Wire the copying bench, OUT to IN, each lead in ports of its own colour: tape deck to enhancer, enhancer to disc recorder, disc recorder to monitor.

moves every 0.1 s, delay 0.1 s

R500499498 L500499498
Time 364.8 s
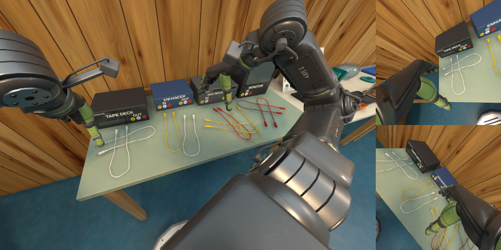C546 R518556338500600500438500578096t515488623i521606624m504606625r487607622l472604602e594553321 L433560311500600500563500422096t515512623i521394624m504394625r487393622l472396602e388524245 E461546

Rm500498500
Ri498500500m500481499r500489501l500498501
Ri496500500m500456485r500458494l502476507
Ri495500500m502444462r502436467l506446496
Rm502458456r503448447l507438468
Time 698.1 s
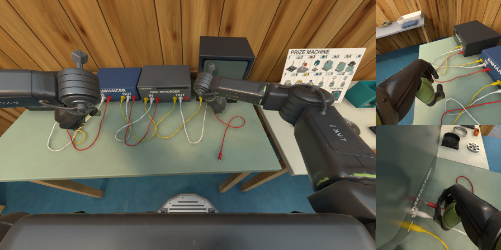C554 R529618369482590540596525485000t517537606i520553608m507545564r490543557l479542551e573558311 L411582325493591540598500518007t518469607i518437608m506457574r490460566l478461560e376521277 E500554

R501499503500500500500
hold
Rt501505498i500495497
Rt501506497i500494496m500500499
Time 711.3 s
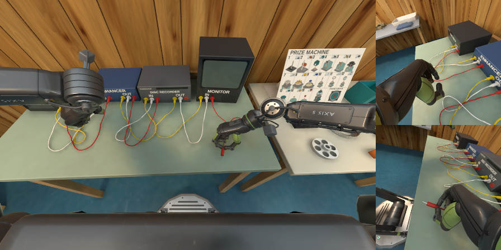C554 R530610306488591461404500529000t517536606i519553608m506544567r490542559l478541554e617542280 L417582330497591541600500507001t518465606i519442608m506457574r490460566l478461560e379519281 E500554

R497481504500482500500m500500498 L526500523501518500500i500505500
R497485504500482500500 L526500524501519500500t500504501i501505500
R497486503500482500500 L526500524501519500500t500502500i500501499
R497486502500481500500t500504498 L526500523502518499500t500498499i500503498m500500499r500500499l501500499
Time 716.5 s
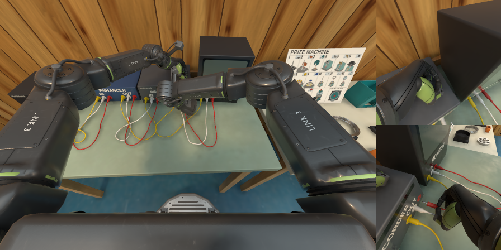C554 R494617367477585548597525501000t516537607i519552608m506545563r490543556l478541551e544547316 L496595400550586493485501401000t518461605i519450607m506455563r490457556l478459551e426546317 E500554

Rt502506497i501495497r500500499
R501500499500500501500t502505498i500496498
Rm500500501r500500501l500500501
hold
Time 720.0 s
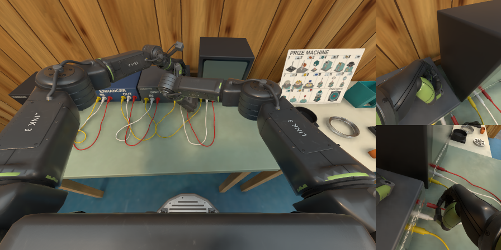C554 R496618372482588544597524493000t516536607i519552608m506545564r490542557l478541552e543558315 L496595400550586493485501401000t518461605i520450607m506455563r490457556l478459551e426546317 E500554

R501498503511503500500t503509495i502492495l500500499
R501498505507502500500t503510495i502491495
R501498507
R500499508t502511494 L502514496
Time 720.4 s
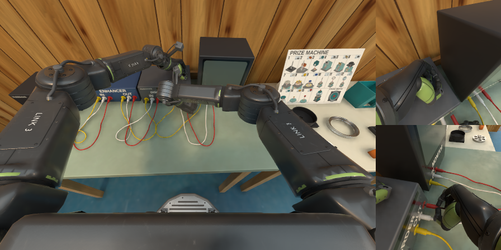C554 R496617373484581556597524492000t516536607i520553608m507545563r490543556l478541551e544560315 L495595400550586493485501401000t518461605i520450607m506455563r490457556l478459551e426546317 E500554

R500499510 L503514494
R500498511 L503514492
R500498511 L503513492
hold
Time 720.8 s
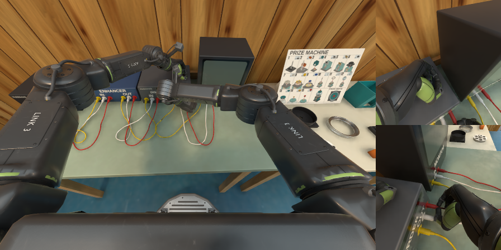C554 R495617375484582556597524492000t516537607i519553608m507545563r490543556l478541551e542560315 L495595400550586494485502401000t518459604i519449606m506455563r490457556l478459551e424546317 E500554

hold
hold
R501499504 L503514498
R502500500 L503514501
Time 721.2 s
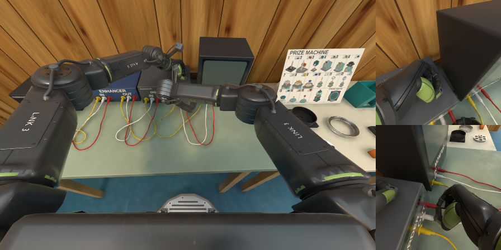C554 R495617375484581556597525492000t516537607i519553608m507545563r490543556l478541551e542560315 L495595400550586494485502401000t518459604i520449606m506455563r490457556l478459551e425546317 E500554

R501500498
R501501497 L502513499
Rt503509495
Rt502510494i502490494
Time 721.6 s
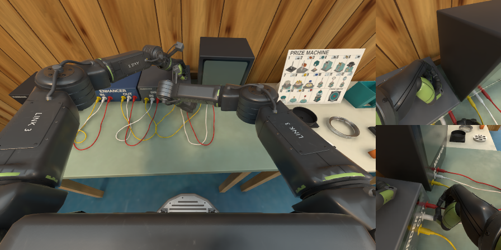C554 R496617374484581557597525492000t516537607i519553609m507545563r490543556l478541551e543560315 L496596400550586493484501401000t518461604i520451606m506455562r490457556l478459551e426546317 E500554

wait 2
R501500498499500500500t502509495i502493495m500500501l500500501 L501504499t501493498i501504497m500500501
R501499497t501502497i500501497m500499505r500498504l501498502 L501495499t500500501i500495500m500500504r500502503l501500501
R500497496t500494500i498510499m500498508r500497508l501498505 L501485499t499509502i498486501m500501509r500502507l501502505
R501493494t499490500i496513499m500500506r500498506l501498507 L500478497t499513503i498484501m500499508r500502508l501502507
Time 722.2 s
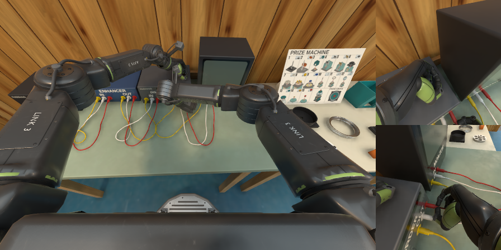C554 R496617373484582556597524492000t518536606i521554608m507544566r490542558l478540552e543559314 L496594399549587492484500401000t518460605i520448607m506455565r490458558l478459552e425544316 E500554

R501487488t499489501i497513501m500500506l500499506 L493482490i497487501m500500506r500501506
R500482482t500494500i499507500m500500504r500500502 L486490482t500506500i499494500m500501504r500501503l500501504
R499478476t500499500r500500502 L478492476m500501503r500500502l500500502
R500474473l500500501e508480503 L472492471r500500501
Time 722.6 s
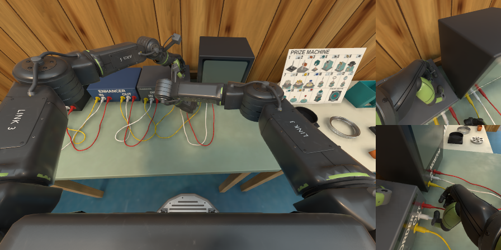C554 R495611367484581556597525492014t517526607i517567608m507543573r490540564l479539559e546556315 L491588394549587492484500401013t517473607i517433608m506456573r490460565l478461559e414539312 E500554

R500472471m500500501r500500502e507471503 L469492468e459488480
R500471470500500500500i500499500e504466501 L468491466e461488478
R500468469e502459499 L468490466500501500500e462491475
R501468467e499453496 L468492466
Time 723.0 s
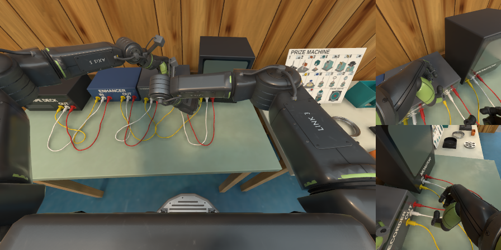C554 R495599354484581556597525492013t517527607i518567607m506543574r490540566l478539560e549541315 L477585381550587493485500401013t518473606i518433607m506456574r490460566l478461560e396533302 E500554

R501467468e497449492 L470492468
R500468470e495451489 L472492470
R500474475e496461489 L478494476
R501481482e496471490 L485495483
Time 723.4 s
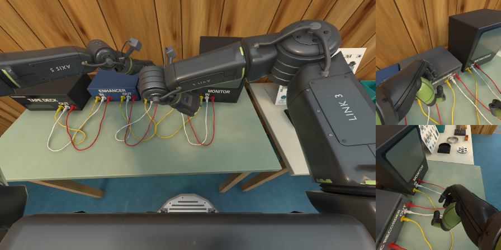C554 R495585341484581556597525492013t517527607i518567607m507543574r490540566l478539560e548520311 L463582368550586492484500401013t518473606i518433607m506456574r490460566l478461560e383532291 E500554

R502490491e498485494 L493498491
Re499496498
hold
hold
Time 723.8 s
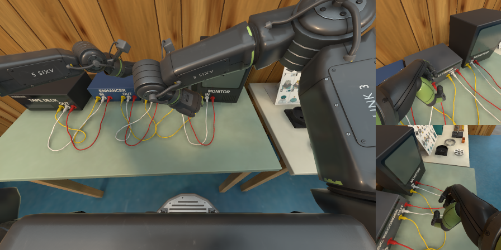C554 R495582338484581556597524492013t517527607i518567607m507543574r490540566l478539560e548516310 L460581365550586492484500401013t518473606i518433607m506456574r490460566l478461560e381532289 E500554

hold
hold
R500499498
R500499497
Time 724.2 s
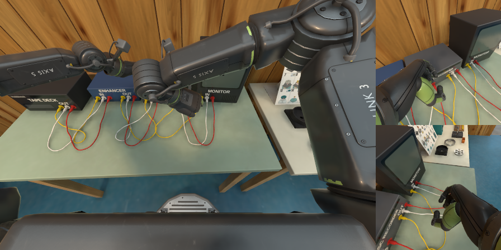C554 R495582338484581556597524492013t517527607i518567607m507543574r490540566l478539560e547516310 L460581365550586492484500401013t518473606i518433607m506456574r490460566l478461560e381532289 E500554

hold
hold
hold
hold
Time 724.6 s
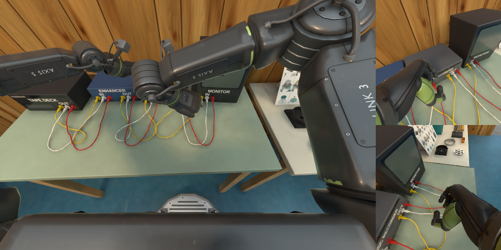C554 R495582338484581556597524492013t517527607i518567607m507543574r490540566l478539560e547516310 L460581365550586492484500401013t518473606i518433607m506456574r490460566l478461560e381532289 E500554

hold
hold
hold
hold
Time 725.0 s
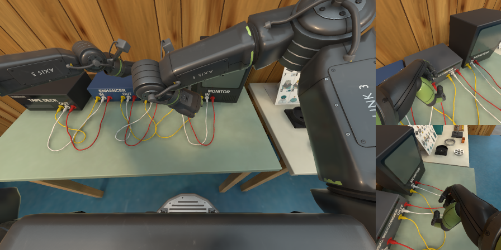C554 R495582338484581556597524492013t517527607i518567607m507543574r490540566l478539560e547516310 L460581365550586492484500401013t518473606i518433607m506456574r490460566l478461560e381532289 E500554

hold
hold
hold
hold
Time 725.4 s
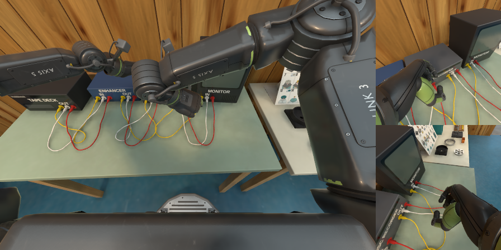C554 R495582338484581556597524492013t517527607i518567607m507543574r490540566l478539560e547516310 L460581365550586492484500401013t518473606i518433607m506456574r490460566l478461560e381532289 E500554

done
